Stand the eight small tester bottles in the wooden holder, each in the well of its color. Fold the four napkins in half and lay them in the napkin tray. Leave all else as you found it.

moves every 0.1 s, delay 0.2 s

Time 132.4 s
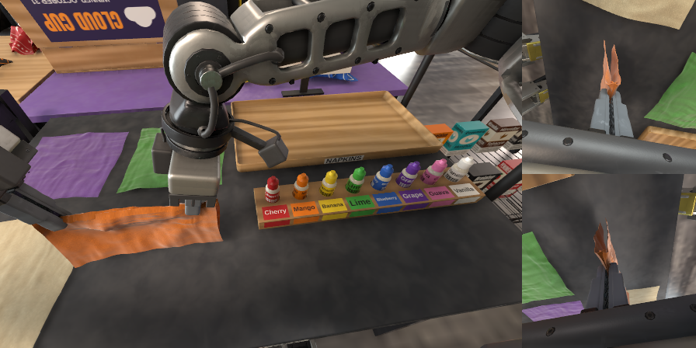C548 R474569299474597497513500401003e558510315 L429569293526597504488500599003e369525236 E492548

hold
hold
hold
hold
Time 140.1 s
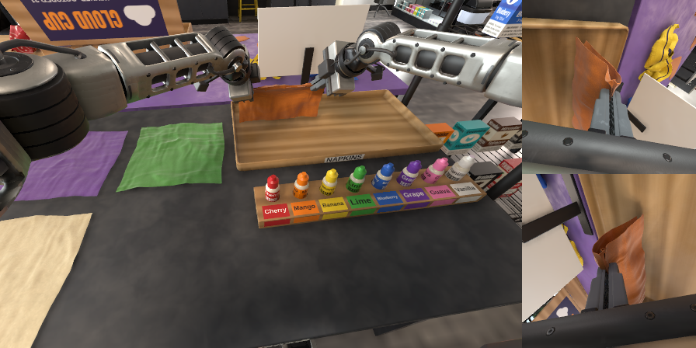C548 R537577404466571562510568427003e591529307 L492577398517571568491432573003e440530302 E492548

R502511484494500499500 L502511484495500499500
R502511485494500500500 L502511484494500499500
R502512485495500500500 L502511485494500500500
R502512484495500499500 L502511485495500500500
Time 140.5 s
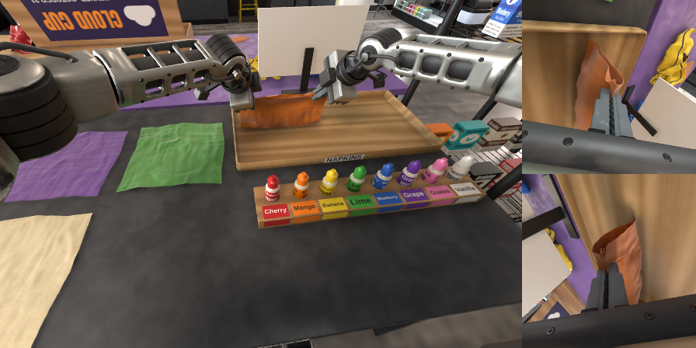C548 R538582396467577555510561421003e594530306 L493582390518577562490439579003e437530302 E492548

R502511484495500499500 L502511484495500499500e494499500
R502511485495500499500 L502511485495500499500e494498499
R503511485495500499500 L502511485495500499500
R502511485495500500500 L502512485495500499500
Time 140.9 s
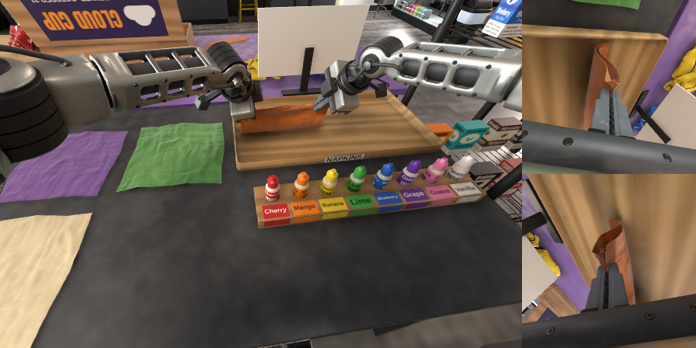C548 R538586390468580550511556418003e596530304 L494585385519580557489444582003e434530302 E492548

R502511484495500500500 L502511485495500500500
R502511484495500499500e505498496 L502511484495500500500
R502511485495500499500e503498498 L502511484495500499500
R502511485495500499500e503499498 L502512485495500499500
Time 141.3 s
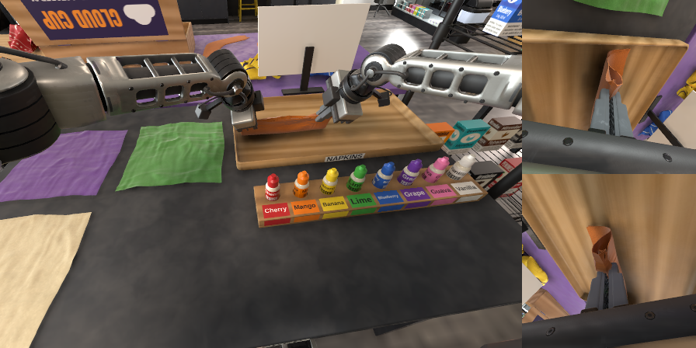C548 R539591384468584544511550414003e599531302 L495590378519584551489450586003e432531302 E492548

R502512484494500499500 L502512485495500500500
R502510485495500500500 L502511485495500500500
R502511485495500500500 L502511484495500499500
R502510486496500499500 L502510485495500499500
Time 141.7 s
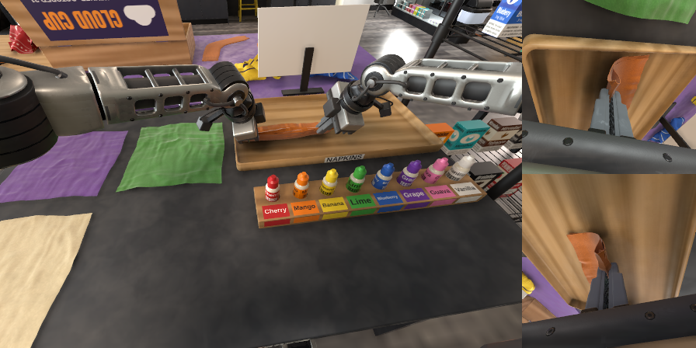C548 R540595377469587538512543410003e600531301 L495595372520587545489457589003e431532301 E492548

R502509486496500499500 L502508487496500499500
R502507488496500499500 L501507488497500500500
R502506489497500500500 L501507489497500500500
R501505491498500500500 L501505491497500500500
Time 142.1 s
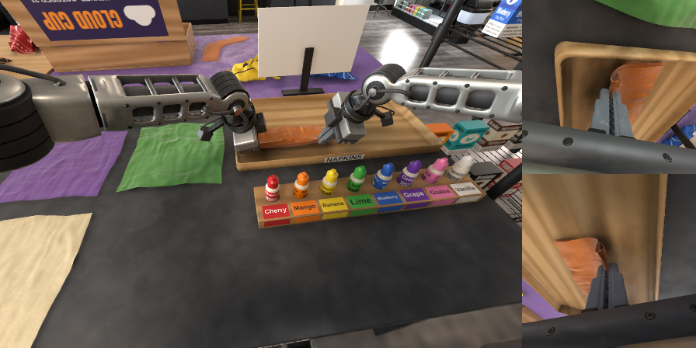C548 R541599372470590533512537408003e602532300 L496599366521589540488462592003e429533301 E492548

R501505492498500500500 L501504492
R501504493 L501503493499500500500
R501503494499500500500 L501503495499500500500
L501502497
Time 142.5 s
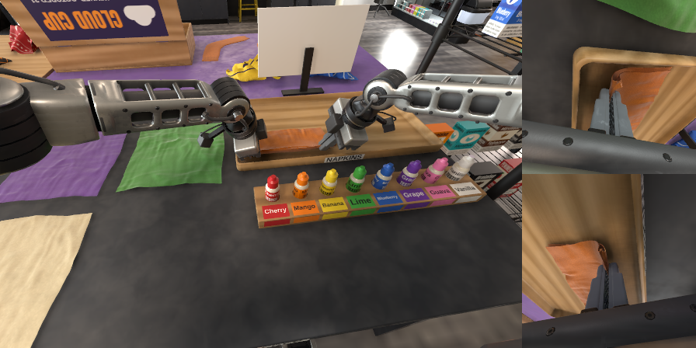C548 R541601368470590530512535407003e603532298 L497601362521590537488465593003e428534301 E492548

R500501498 L501502497499500500500
hold
hold
hold
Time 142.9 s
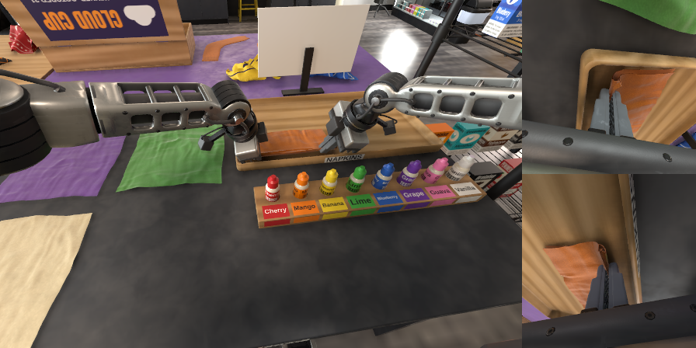C548 R542602367470591530512535407003e603532298 L497602361521591536488466593003e428534301 E492548

R500500500500500500522 L500500500500500500522
hold
hold
hold
hold
